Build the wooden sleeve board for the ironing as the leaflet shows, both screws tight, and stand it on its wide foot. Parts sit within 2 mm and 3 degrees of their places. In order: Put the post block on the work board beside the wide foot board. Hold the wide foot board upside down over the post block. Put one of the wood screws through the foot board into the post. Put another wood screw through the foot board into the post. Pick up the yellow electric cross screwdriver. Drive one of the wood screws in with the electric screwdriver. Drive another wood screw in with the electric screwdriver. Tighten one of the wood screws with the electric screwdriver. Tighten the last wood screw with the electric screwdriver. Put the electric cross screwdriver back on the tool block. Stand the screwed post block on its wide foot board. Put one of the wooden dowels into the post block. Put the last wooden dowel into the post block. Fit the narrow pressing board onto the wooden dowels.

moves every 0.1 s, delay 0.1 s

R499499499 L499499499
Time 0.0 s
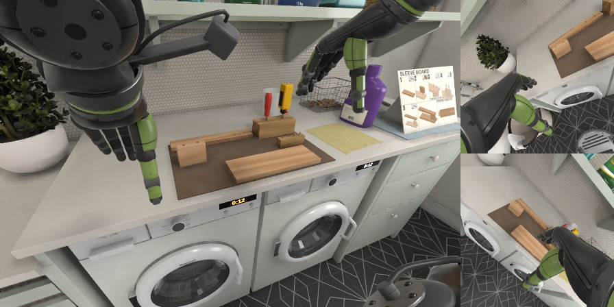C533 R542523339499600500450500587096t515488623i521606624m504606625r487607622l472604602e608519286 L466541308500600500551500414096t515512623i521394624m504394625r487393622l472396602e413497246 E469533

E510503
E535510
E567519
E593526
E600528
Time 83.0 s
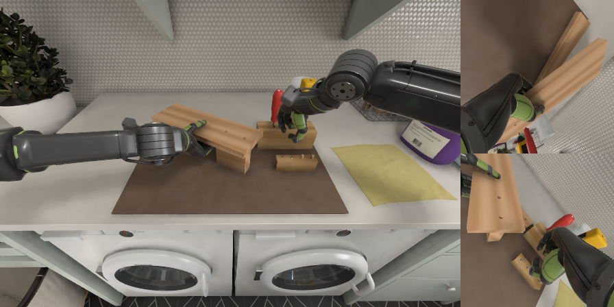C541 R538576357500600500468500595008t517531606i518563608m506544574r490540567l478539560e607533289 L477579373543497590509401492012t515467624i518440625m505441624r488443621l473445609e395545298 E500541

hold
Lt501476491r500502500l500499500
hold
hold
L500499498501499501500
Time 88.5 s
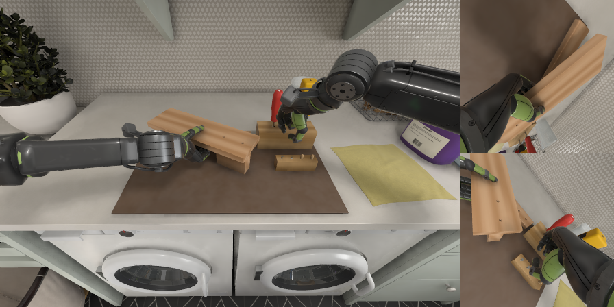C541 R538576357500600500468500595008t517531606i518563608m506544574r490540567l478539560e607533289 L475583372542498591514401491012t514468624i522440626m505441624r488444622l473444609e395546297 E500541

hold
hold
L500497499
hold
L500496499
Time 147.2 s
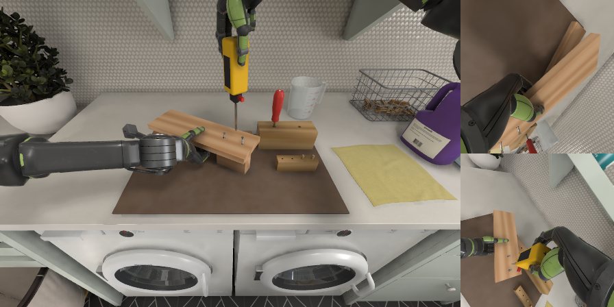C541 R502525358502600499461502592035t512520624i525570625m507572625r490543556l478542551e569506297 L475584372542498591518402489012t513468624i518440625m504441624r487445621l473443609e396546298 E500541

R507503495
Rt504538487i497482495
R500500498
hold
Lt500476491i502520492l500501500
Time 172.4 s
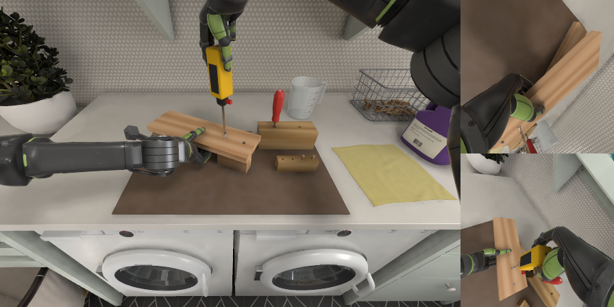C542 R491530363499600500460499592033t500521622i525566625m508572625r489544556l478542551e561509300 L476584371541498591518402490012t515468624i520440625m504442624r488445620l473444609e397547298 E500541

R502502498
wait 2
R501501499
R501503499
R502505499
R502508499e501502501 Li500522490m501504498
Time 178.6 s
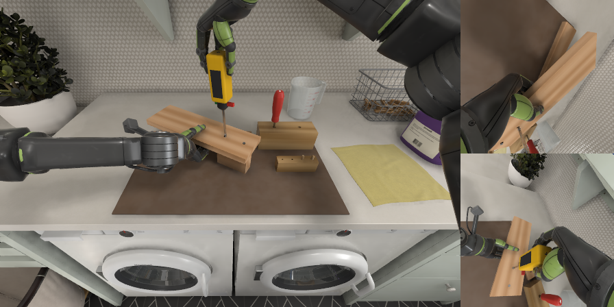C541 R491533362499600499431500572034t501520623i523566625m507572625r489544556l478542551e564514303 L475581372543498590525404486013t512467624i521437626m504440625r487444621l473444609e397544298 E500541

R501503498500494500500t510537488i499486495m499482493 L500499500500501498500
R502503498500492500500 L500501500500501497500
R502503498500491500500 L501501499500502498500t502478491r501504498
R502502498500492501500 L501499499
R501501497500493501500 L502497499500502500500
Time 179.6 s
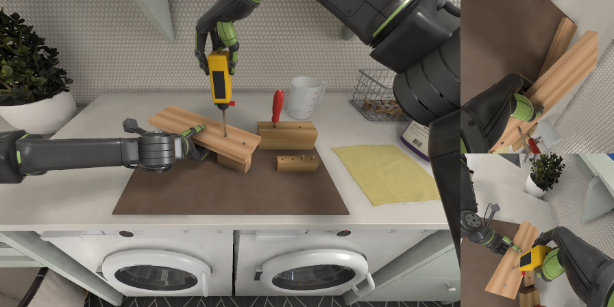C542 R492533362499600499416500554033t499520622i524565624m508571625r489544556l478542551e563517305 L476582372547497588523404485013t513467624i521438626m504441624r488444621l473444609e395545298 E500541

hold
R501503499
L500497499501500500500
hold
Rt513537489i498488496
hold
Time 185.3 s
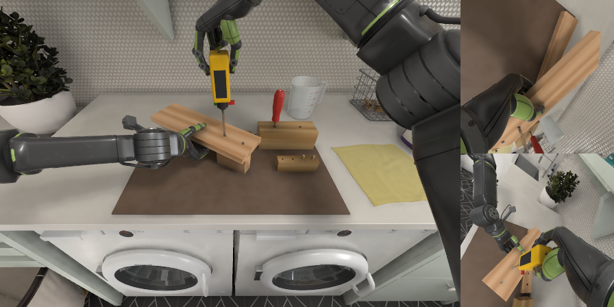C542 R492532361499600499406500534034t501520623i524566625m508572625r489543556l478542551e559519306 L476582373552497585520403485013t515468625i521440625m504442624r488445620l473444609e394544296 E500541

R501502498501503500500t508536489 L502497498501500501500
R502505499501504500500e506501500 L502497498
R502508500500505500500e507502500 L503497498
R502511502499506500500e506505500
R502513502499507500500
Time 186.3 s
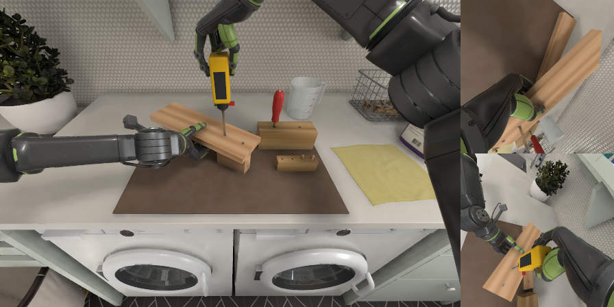C541 R491533363499600501413499550033t499519622i524563624m509571625r489544556l478542550e563518306 L476581374552497585521404484012t516468625i521440625m504442624r488445620l473444609e395544298 E500541

R502516502499506500500 L502499499
R502516502498506500500
R502516502498506500500 L501499499t501476491
R502516502499507500500 L501499499500500499500
R502516502499507500500 L501499498
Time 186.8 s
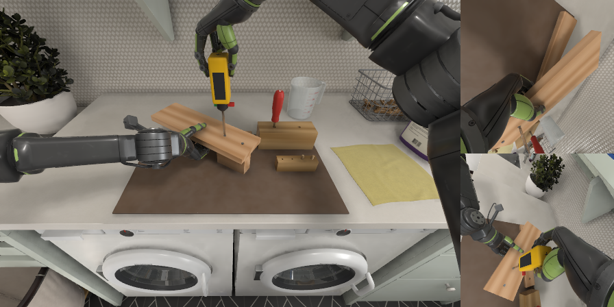C541 R491534363499600500418499557033t499519622i524564624m509571625r489544556l478542550e564518306 L477582374552497585520403484012t515468625i521439625m504442624r488445620l473444609e395545298 E500541

R502516502499506500500 L501499498499500499500
R502517502499505500500 L501500498
R502517502499504500500
R503517502 L501500498500499499500
R503517502498503500500
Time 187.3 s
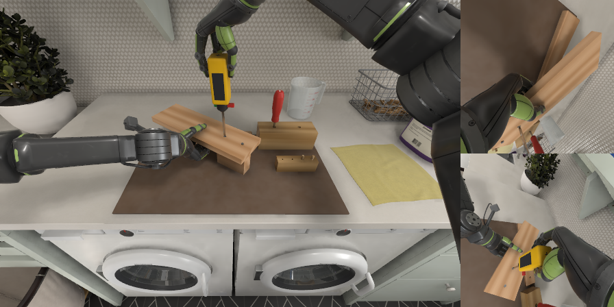C541 R491534363499600501421498561033t499519622i524564624m509571625r489544556l478542550e564518306 L477582374551497586519403485012t515468625i521440625m504442624r488445620l473444609e395545298 E500541

L500500498
R502517502 L500500498499500500500
L500500498499500499500
R502518501 L500500498
L500500498
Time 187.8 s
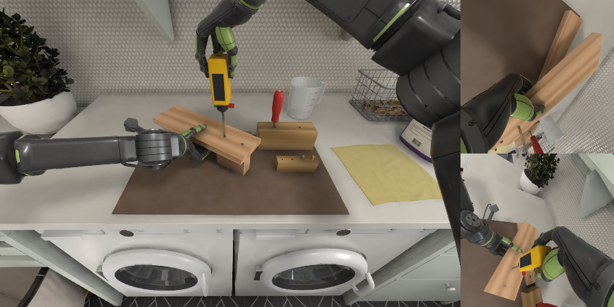C541 R491534363498600500421499561033t499519622i524563624m509571625r489544556l478542550e564518306 L477583374551497586518403486012t515468625i521440625m504442624r488445620l473444609e394545298 E500541

R502518502 L500500498500499499500
L500500498
R502518502
R502518502 L500499498499500500500
R502518502
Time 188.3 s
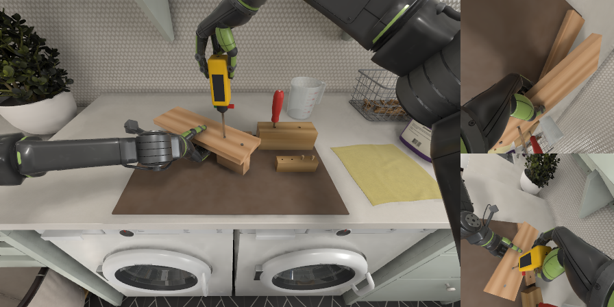C541 R491535363498600500421499561033t499519622i524563624m509571625r489544556l478542550e564518306 L477584374551498586517402487012t515468625i521440625m504442624r488445620l473444609e394546298 E500541

R502518502 Lt500476491
R502519502
hold
hold
hold
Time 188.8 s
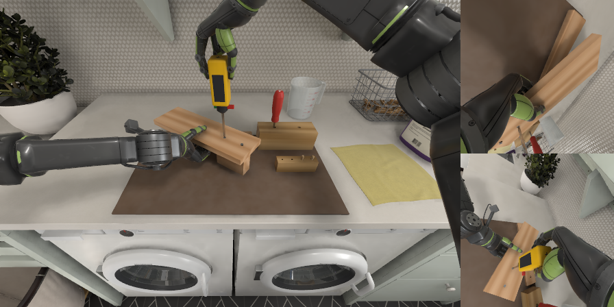C541 R491535363498600500421499561033t499519622i524563624m509571625r489544556l478542550e564518306 L477584374551498586517402488012t515468625i521439625m504442624r488445620l473444609e394546298 E500541

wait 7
R502517502
R502514501
R502510500
R502506500
R502502500500503500500
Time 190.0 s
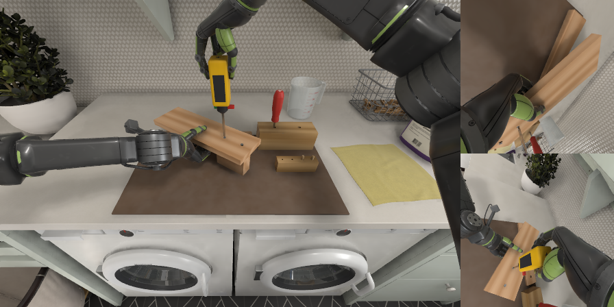C541 R491535362499600499420499561032t498519622i524563624m510571625r489544556l478542550e564518305 L477584374551498586517402488012t515468625i521439625m504442624r488445620l473444609e394546297 E500541

R502500499 Lt499476491
R502500498t516538488
hold
Rt511538488i498484494
Rt509537488
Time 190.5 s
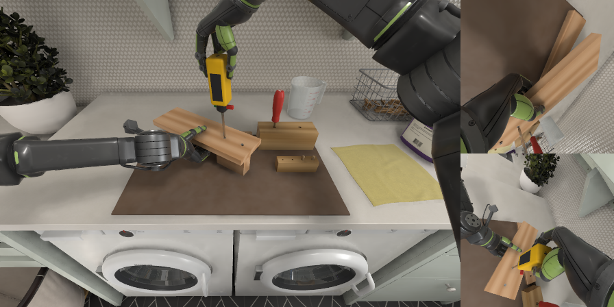C542 R491534362499600499422500562035t505520623i524567625m508572625r489543556l478542551e564517305 L477584373551498586517402488012t515468625i521439625m504442624r488445620l473444609e394546297 E500541

Rt508537488
hold
Rt508537489
hold
Rt508537489
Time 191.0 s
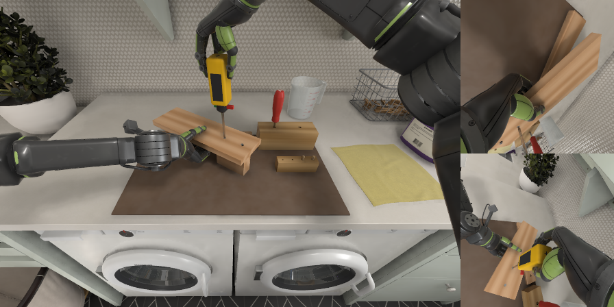C542 R491534362499600499422500563034t503520623i524566624m508572625r489543556l478542551e564517304 L477584373551498586517402488012t515468625i521439625m504442624r488445620l473444609e394546296 E500541

hold
hold
Rt510537489i498487496
R501499498
R501497498
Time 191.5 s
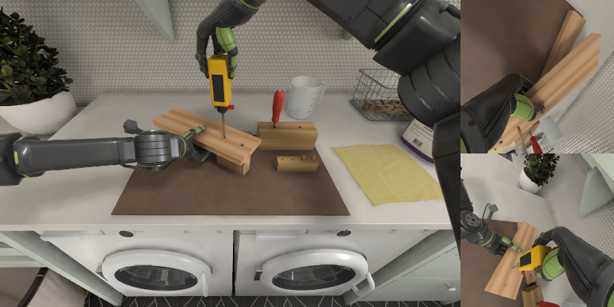C542 R491535362499600499422500562033t500520622i524565624m508572625r489544556l478542551e564518305 L477584373551498586517402488012t515468625i521439625m504442624r488445620l473444609e394546296 E500541

R501494498501501500500
R502491498501505500500 L500498499
R502489498501509501500t509536489
R502490498501513501500e499489494
R502492498501517501500e499488494
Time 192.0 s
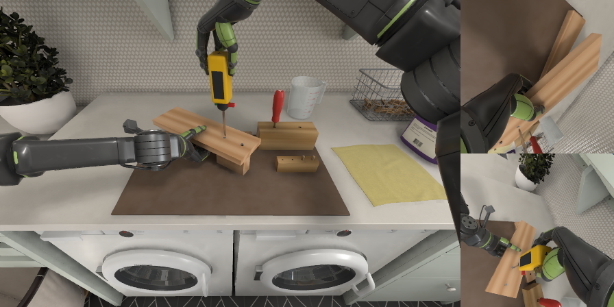C542 R492533362498600499427499568033t500520622i524565624m508572625r489544556l478542551e564516304 L476584373551498586517402488012t515468625i521440625m504442624r488445620l473444609e394546296 E500541

R503493499501519501500e498490495
R504494499501518501500e498490495
R507494496500516501500
R511494492500514501500t508536489
R520495486500509500500
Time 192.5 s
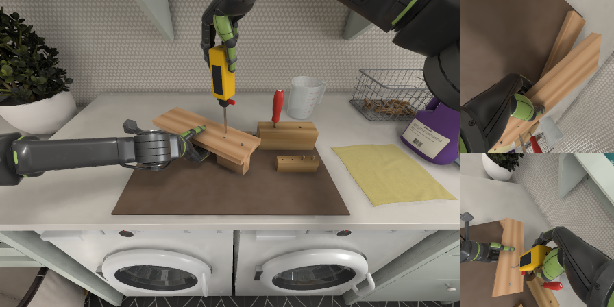C542 R493530362497600501452498588033t499520622i524565624m508572625r489544556l478542551e566510300 L476584373551498586517402488012t515468625i521440625m504442624r488445620l473444609e394546296 E500541

R527497480500505500500
R525499481
R519502486
R510503492
R503502496
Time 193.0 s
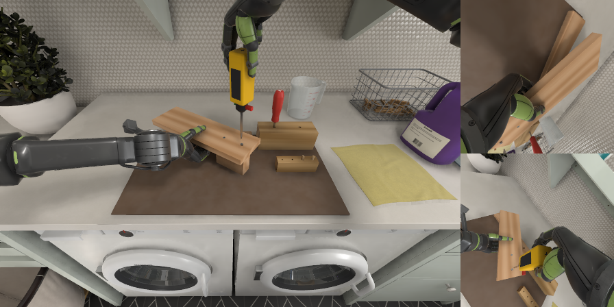C541 R504530354496600501461497592033t499520622i524565624m508572625r489544556l478542551e578509296 L476583373551498586517402488012t515468625i521440625m504442624r488445620l473444609e394546296 E500541

R500500498
hold
Rt507536489m498483494
hold
hold
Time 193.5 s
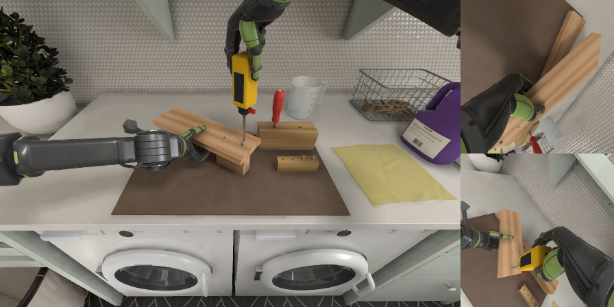C542 R505531354497600501461498592033t498520622i524565624m508572625r489544556l478542551e579509296 L476584373551498586517402488012t515468625i521440625m504442624r488445620l473444609e394546296 E500541

hold
R500499499
R499500499
R498500499
R499500498
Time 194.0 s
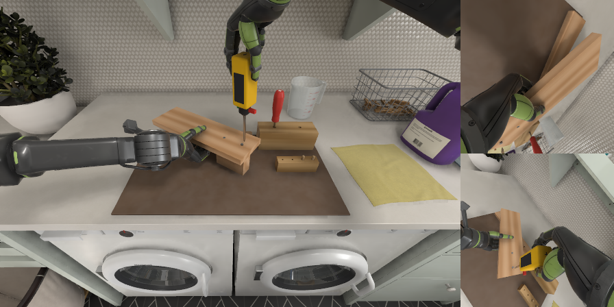C542 R504532354497600501461498592032t497521622i524564624m509572625r489544556l478542551e579510296 L476584373551498586517402488012t515468625i521440625m504442624r488445620l473444609e394546296 E500541

R500501498
R501502498
R501503498e500500500
R501502498
R501502498
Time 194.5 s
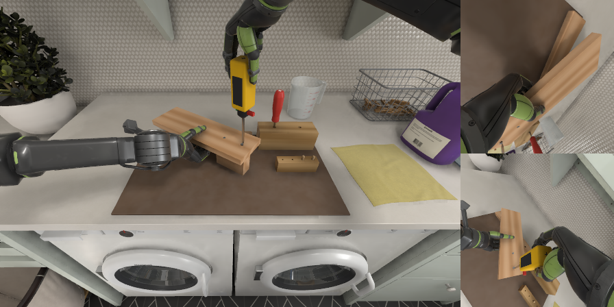C542 R503533354496600501461498592032t497521622i524564624m509572625r489544556l478542551e579510296 L476584373551498586517402488012t515468625i521440625m504442624r488445620l473444609e394546296 E500541

hold
hold
R501501499 L502498499501500501500
R501500499
R501498499
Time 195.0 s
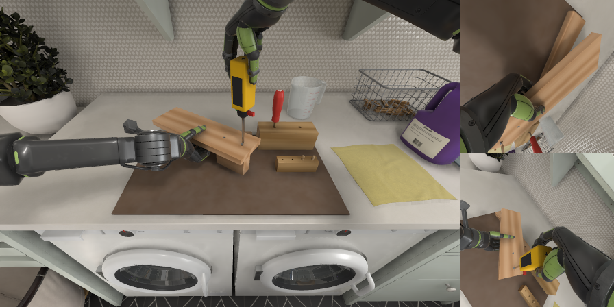C541 R503533354497600501461498592032t497521622i524564624m509572625r489544556l478542551e579510296 L476584373551498586517402487012t515468625i521440625m504442624r488445620l473444609e394546297 E500541

R501496498
R501495497
R501494497 Lt498476491
hold
hold
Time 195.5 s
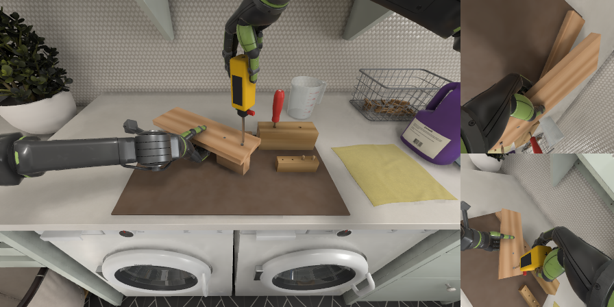C542 R503532354497600501461498592032t497521622i524564624m509572625r489544556l478542551e578509296 L477584373551498586517402487012t515468625i521440625m504442624r488445620l473444609e394546296 E500541

hold
R500498498
hold
R500498497
R500498497
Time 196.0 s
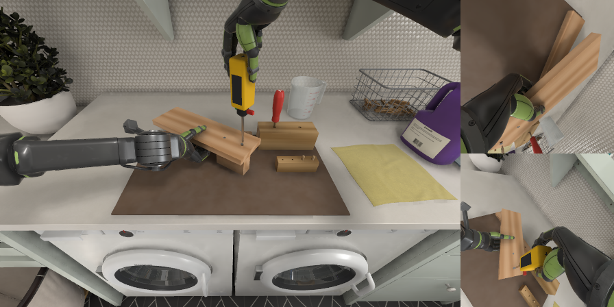C542 R503532354497600501461498592032t497521622i524564624m509572625r489544556l478542551e578509296 L476584373551498586517402487012t515468625i521440625m504442624r488445620l473444609e394546296 E500541

R500498497t509535490i497487495m498483494
R500498497
R500499497
R501500498
R501501498
